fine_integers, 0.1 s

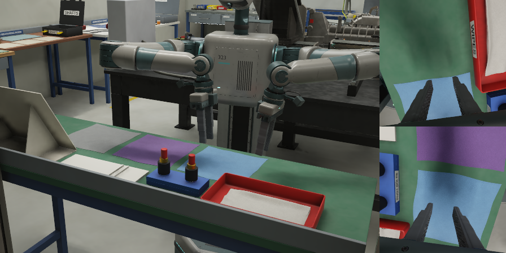R 500 -10 103, 9 11 -99, -98 17 -7, 46. L 536 195 104, 4 -13 -99, 98 -17 6, 45. Base. Camera 1837 371 645, -89 -30 -34, -32 95 1
50017,-1029,10349,-19382,22898,455,4552,53596,19474,10374,23168,19349,-773,4545,0,0,0

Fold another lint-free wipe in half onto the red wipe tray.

46902,-4804,8719,-19476,23316,1137,4552,50707,15731,8783,23486,19518,-1342,4545,-1,1,0
